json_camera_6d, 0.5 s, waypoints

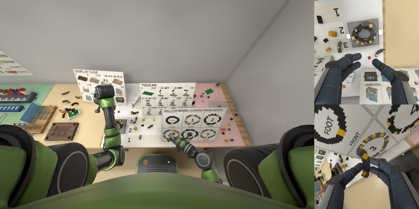R 100 222 686, -30 4 95, 69 70 19, 13, tips 0 -15 146, 12 16 147, -12 14 147. L -342 38 751, 0 52 85, -98 -18 11, 25, tips 0 22 146, 12 -20 147, -12 -21 147. Base. Head 0 59. Camera 854, 0 -51 -86
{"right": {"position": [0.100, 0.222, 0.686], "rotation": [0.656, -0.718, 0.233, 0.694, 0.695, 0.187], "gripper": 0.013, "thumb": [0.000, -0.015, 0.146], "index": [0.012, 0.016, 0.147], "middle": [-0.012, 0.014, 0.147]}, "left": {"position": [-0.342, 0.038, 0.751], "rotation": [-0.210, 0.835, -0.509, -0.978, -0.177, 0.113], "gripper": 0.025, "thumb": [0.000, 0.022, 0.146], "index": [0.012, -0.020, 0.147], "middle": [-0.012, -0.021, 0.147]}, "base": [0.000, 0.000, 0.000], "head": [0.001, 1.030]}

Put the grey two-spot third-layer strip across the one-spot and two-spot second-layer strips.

{"right": {"position": [0.100, 0.222, 0.686], "rotation": [0.656, -0.718, 0.232, 0.695, 0.695, 0.187], "gripper": 0.000, "thumb": [0.000, -0.011, 0.145], "index": [0.012, 0.012, 0.146], "middle": [-0.012, 0.010, 0.146]}, "left": {"position": [-0.342, 0.038, 0.751], "rotation": [-0.210, 0.835, -0.509, -0.978, -0.176, 0.114], "gripper": 0.025, "thumb": [0.000, 0.022, 0.146], "index": [0.012, -0.021, 0.147], "middle": [-0.012, -0.021, 0.147]}, "base": [-0.012, 0.154, 0.000], "head": [0.000, 1.030]}
